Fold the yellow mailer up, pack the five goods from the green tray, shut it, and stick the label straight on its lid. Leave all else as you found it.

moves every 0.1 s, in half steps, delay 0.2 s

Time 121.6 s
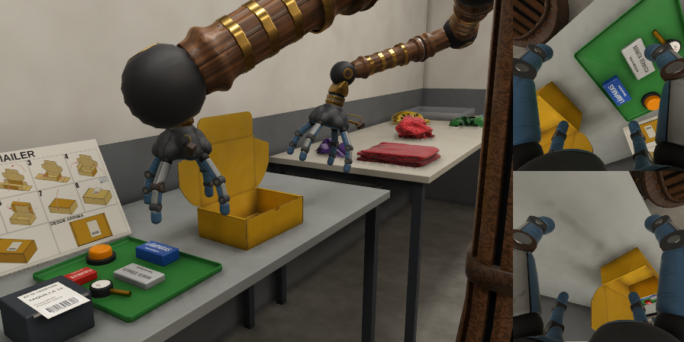C513 R548571624471595489446474420182t500401679i603500679m500603679r397500679e666472646 L454572506500600500461500408185t500602679i602500679m500397679r397500679e469500404

Rt500504500i489500500m500489500r511500500 L422540449500446502500t500495500i489500500m500511500r511500500e524522483
Rt500504500i489500500m500489500r511500500 L435542457500452502500t500495500i489500500m500511500r511500500e521524491
Rt500506500i489500500m500489500r511500500 L452544467500460502500t500494500i489500500m500512500r511500500e518524498
Rt500507500i489500500m500489500r511500500 L476540483500476502500t500492500i489500500m500512500r511500500
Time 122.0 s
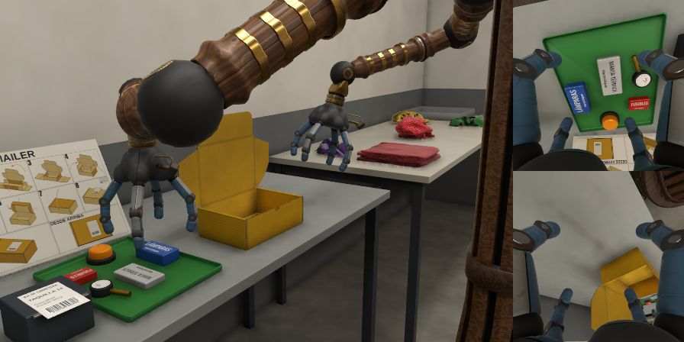C513 R548571624471595489446474420161t500408679i589500679m500588679r411500679e666472646 L436581494501600500504500400161t500592679i588500679m500412679r411500679e475505399

Rt500508500i489500500m500489500r511500500 L493530495t500492500i488500500m500512500r511500500
Rt500508500i489500500m500489500r511500500 L502516500t500491500i488500500m500512500r511500500
Rt500509500i489500500m500488500r511500500 Lt500491500i489500500m500511500r511500500
Rt500509500i488500500m500488500r512500500 Lt500491500i495500500m500505500r505500500
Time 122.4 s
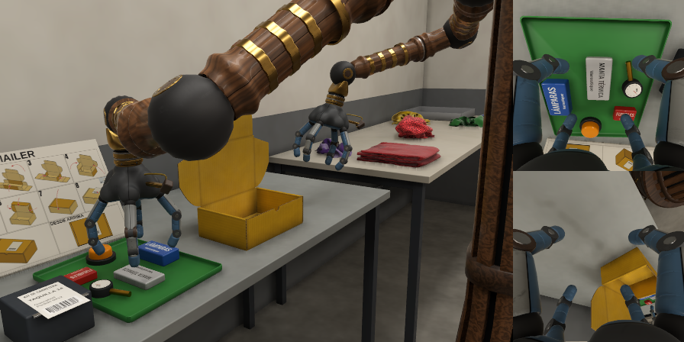C513 R548571623471595489446474420138t500417679i575500679m500575679r425500679e666472646 L431589491501600500519500402136t500583679i574500679m500426679r425500679e478510399

Rt500509500i488500500m500488500r512500500 Lt500491500i496500500m500504500r505500500
Rt500509500i488500500m500488500r512500500 Lt500490500m500502500
Rt500511500i489500500m500494500r511500500 Lt500497500i492500499m500508499r508500499
Rt500512500i494500500m500494500r506500500 Lt500490498i481500496m500519496r520500496
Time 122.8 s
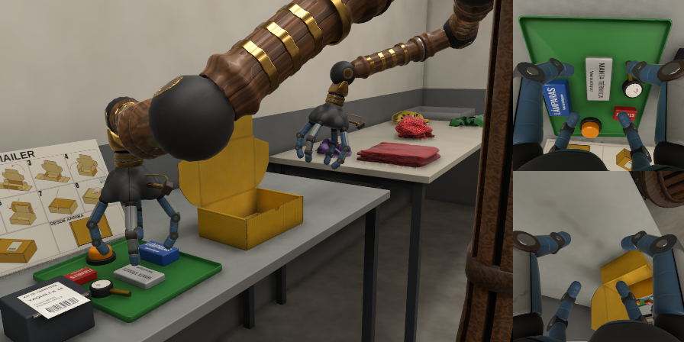C513 R548571623471595489446474420112t500429679i561500679m500560679r439500679e666472646 L431589491500600500518500402117t500571679i566500679m500434679r433500679e479510399

Rt500512500i496500500m500496500r504500500 Lt500499500i500499500m500500499r501500500
Rt500502499i496500499m500496499r504500499 Lt500499500i507500501m500493501r494500501
Rt500508497i486500496m500485496r514500496 Lt500502501
Rt500505500i500499500m500499500r500499500
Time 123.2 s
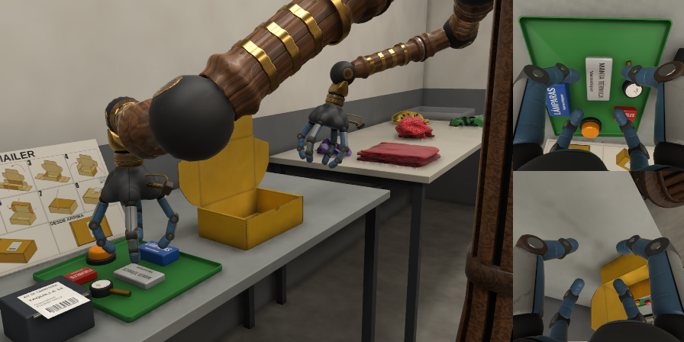C513 R548571623471595489446474420091t500443679i553500679m500553679r447500679e666472646 L431589491500600500518500402101t500564678i557500678m500443677r443500678e479510399

Rt500506500i494500499m500494499r505500499 L502506498
Rt500499502i507500502m500506502r493500502 L507522495
Rt500500501 L511538493
Rm500505501r495500501 L511542491500502502500
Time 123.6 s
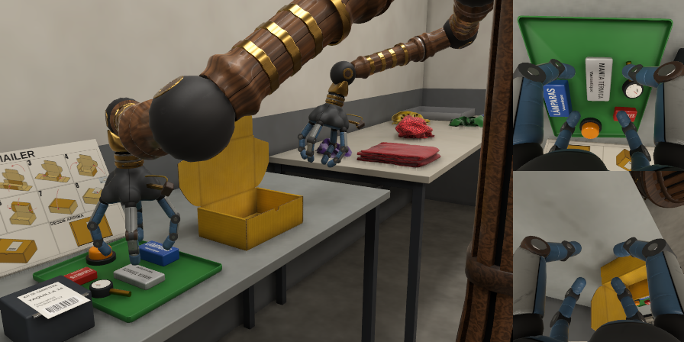C513 R548571624471595489446474420078t500449678i546500678m500546678r453500678e666472646 L431590491500600500518500402109t500565679i564500679m500436679r436500679e479510399

Ri502500500 L509542491
L507546495
L504544498
L502530500
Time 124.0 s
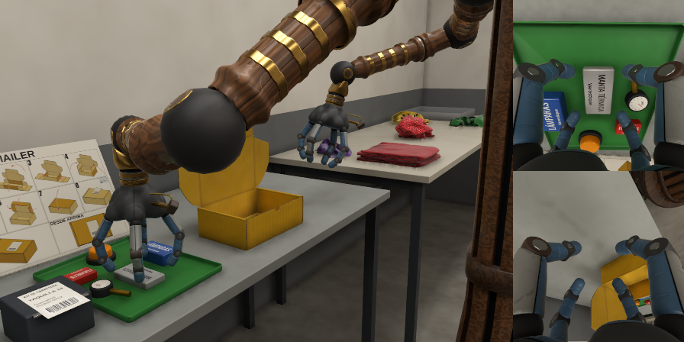C513 R548571623471595489446474420084t500448679i552500679m500551679r448500679e666472646 L433600489500600500517500402109t500565679i564500679m500436679r436500679e482514398

L502514500
L502504498500500500500
hold
hold
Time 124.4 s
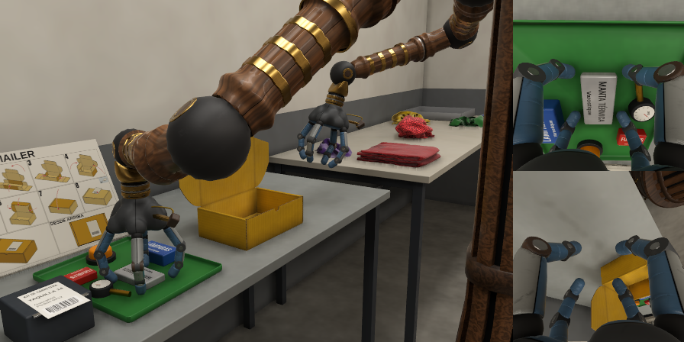C513 R548571624471595489446474420084t500448679i552500679m500552679r448500679e666472646 L433606489500600500517500402109t500565679i564500679m500436679r436500679e484517400

hold
L500500500
Lt500496500i496500500m500504500r504500500e494492501
Lt500495500i495500500m500505500r505500500
Lt500495500i495500500m500505500r505500500
Lt500495500i495500500m500505500r505500500
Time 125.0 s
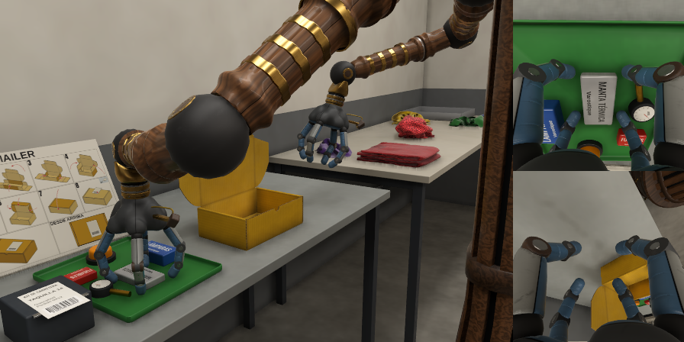C513 R548571624471595489446474420084t500448679i552500679m500552679r448500679e666472646 L433606489500600500517500402106t500563679i563500679m500437679r437500679e483516400

Lt500495500i495500500m500505500r505500500
Lt500495500i495500500m500505500r505500500
Lt500495500i495500500m500505500r505500500
Lt500495500i495500500m500505500r505500500
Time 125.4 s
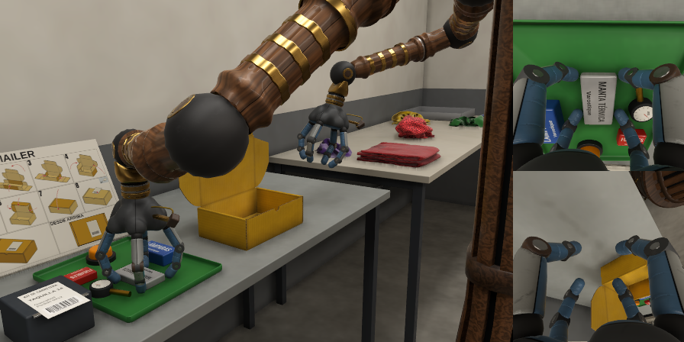C513 R548571623471595489446474420084t500448679i552500679m500552679r448500679e666472646 L433606489500600500517500402093t500557679i557500679m500443679r443500679e483516400

Lt500495500i495500500m500505500r505500500
Lt500498500i498500500m500502500r502500500
Lt500493498i490500497m500510497r510500497
Lt500487496i481501494m499519494r519499494
Lt500484494i477501492m499522492r523499492
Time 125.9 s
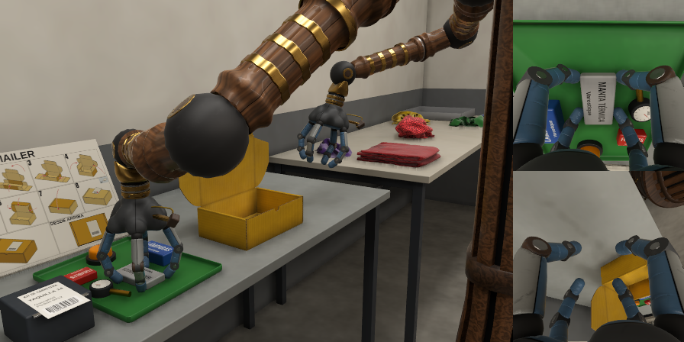C513 R548571623471595489446474420084t500448679i552500679m500552679r448500679e666472646 L433606489500600500517500402085t500552679i553499679m500447679r447500679e483516400

Lt500486495i479504493m497519494r520496493
Li480507494m495517495r517493495
Li480510494m493515496r515490496
Li480511494m492515496
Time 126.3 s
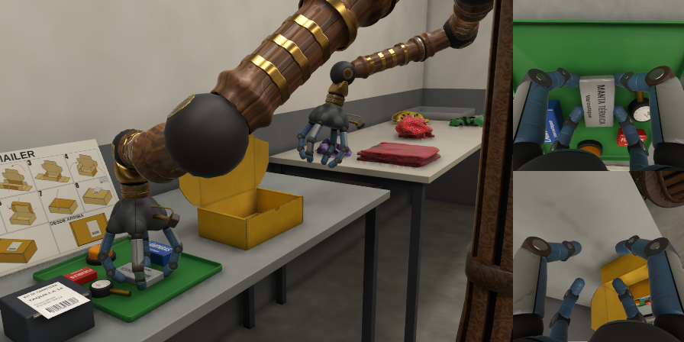C513 R548571624471595489446474420084t500448679i552500679m500552679r448500679e666472646 L433606489500600500517500402074t500547677i549495677m504454677r454505677e483516400

L502484500i480512494r515489495
L506436503500502500500
L518404516500504500500i480513494m491516495r515488495
L546416545500506500500i481514494m490516495r515487495
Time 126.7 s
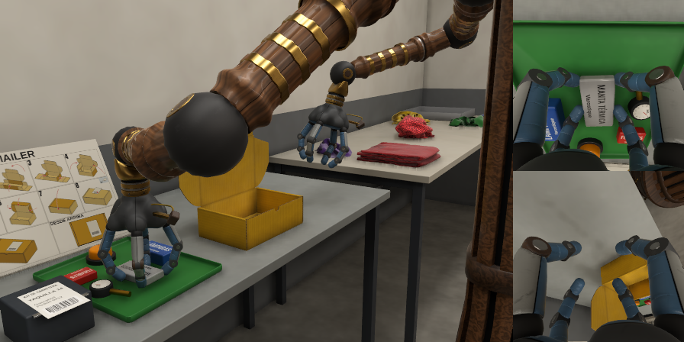C513 R548571624471595489446474420084t500448679i552500679m500552679r448500679e666472646 L434602490500600500517500401074t500547677i549495678m504453677r454505677e483515399

L571440570500508500500e475494531
R502500500 L582458581498508498500i481516493r515485494e475502547
L582468585500508498500m489516494e477508559
L583474589500510500500e478510567
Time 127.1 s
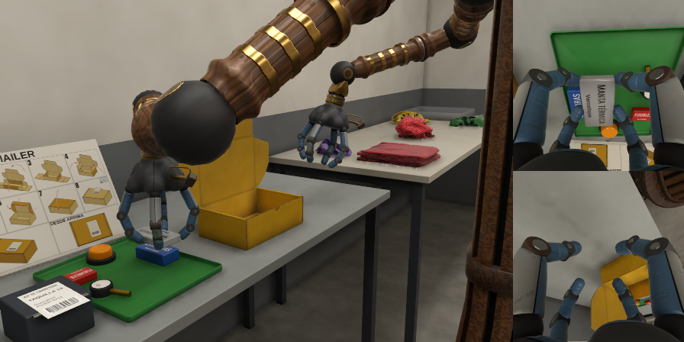C513 R548571623471595489446474420084t500448679i552500679m500552679r448500679e666472646 L445585501499600500512500401074t500548677i549496678m504453677r454504677e479512401

L581478589500508500500m487516495r515484495e479512577
L575488594500506498500e484516586
L574498598e489518594
L572500600e491518598
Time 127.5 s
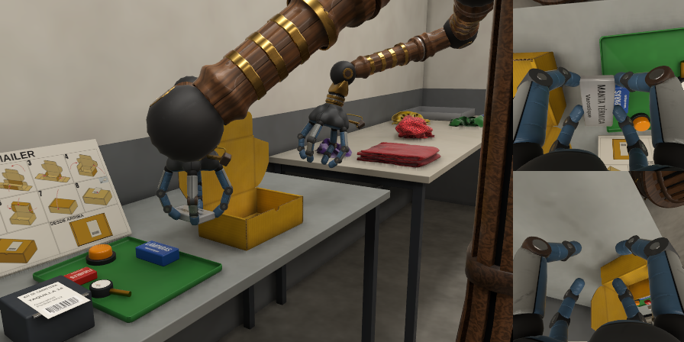C513 R548570624471595489446474420084t500448679i552500679m500552679r448500679e666472646 L463580521499600500507500400074t500548677i549496678m504453677r454504677e474514416

L570500601m486516494r515484494e495514599
L572500598e502512600
L569510593t501489497m485516494e509512596
L553540578e517518577
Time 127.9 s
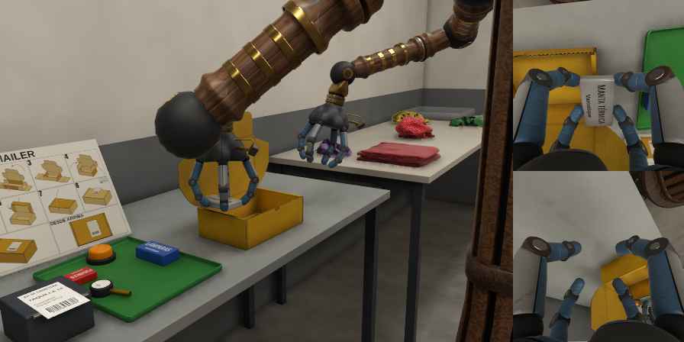C513 R548570624471595489446474420084t500448679i552500679m500552679r448500679e666472646 L478580544500600499506499400074t500547677i549496678m504453677r454504677e472517438

L535574558e524524552
L513602529e529530523
L499604508e528530501
L496570498e519522494
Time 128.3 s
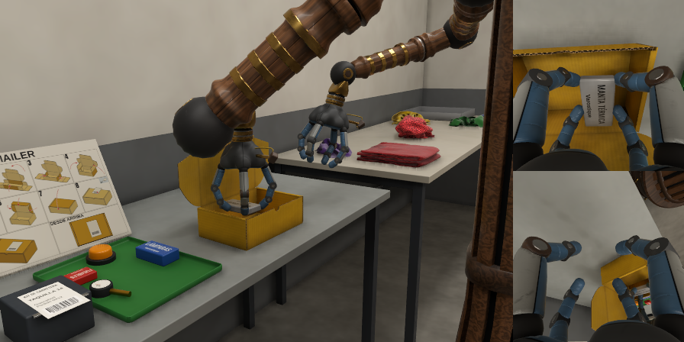C513 R548571624471595489446474420084t500448679i552500679m500552679r448500679e666472646 L489592560501600498505498400075t500548678i549496678m504453677r454504677e475521457

L496532496504500502500e507510491
L500514496
L500508496
hold
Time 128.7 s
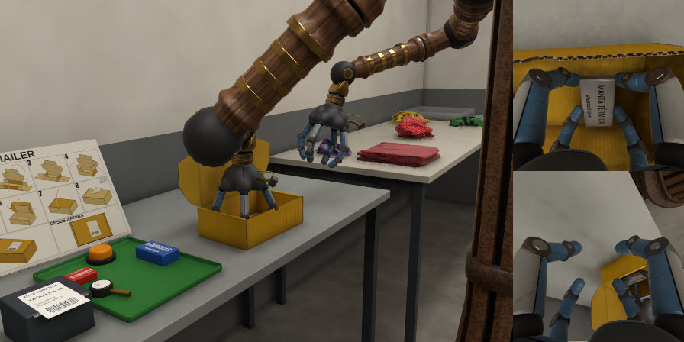C513 R548571624471595489446474420084t500448679i552500679m500552679r448500679e666472646 L488605561500600500505500400075t500548678i549496678m504453677r454504677e479525458

hold
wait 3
L500500496
L498500496t501489496m484516494
hold
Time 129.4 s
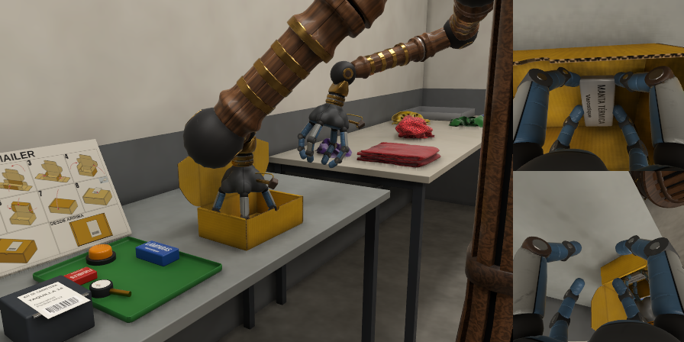C513 R548571624471595489446474420084t500448679i552500679m500552679r448500679e666472646 L488606561500600500505500400075t500548678i549496678m504453677r454504677e479526457

hold
Lt501490497i481510494m490515495r515490495
Lt501495499i492504498m496507498r506496498
Lt500501500i500501500m499500500r500499500
Lt500501500i501501500m500499500r499499500
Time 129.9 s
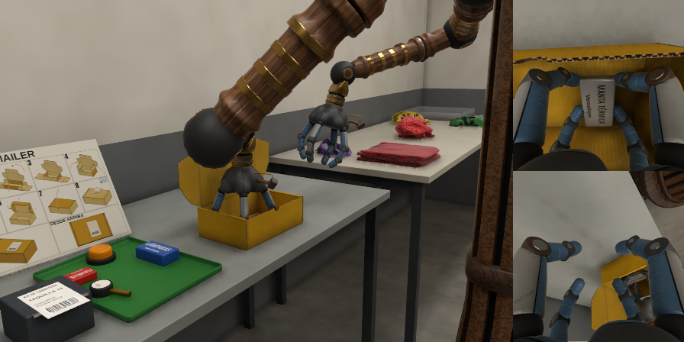C513 R548571624471595489446474420084t500448679i552500679m500552679r448500679e666472646 L488606560500600500505500400074t500548678i549496678m504453677r454504677e479526457

Lt500502500i502501500m499498500r498499500
Lt500502500i502501500m499498500r497498500
Lt500504500i503501500m499496500r496498500
Lt500506500i505504500m497493500r493497500
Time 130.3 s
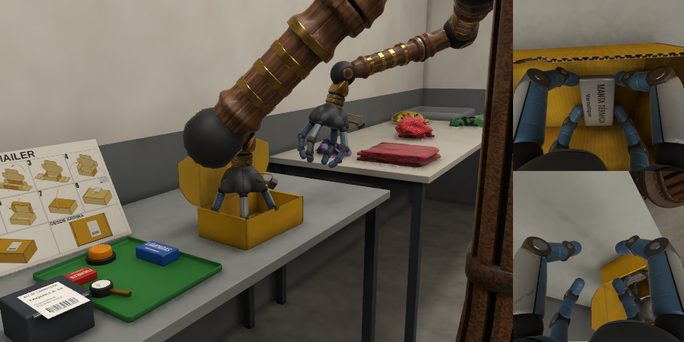C513 R548571624471595489446474420084t500448679i552500679m500552679r448500679e666472646 L488606560500600500506500400079t500550678i552495678m505451678r452505678e479526457

Lm496494501r494497501
Lt500502501i502503501r496497501
L502498498r498498501
L502466498i500501500
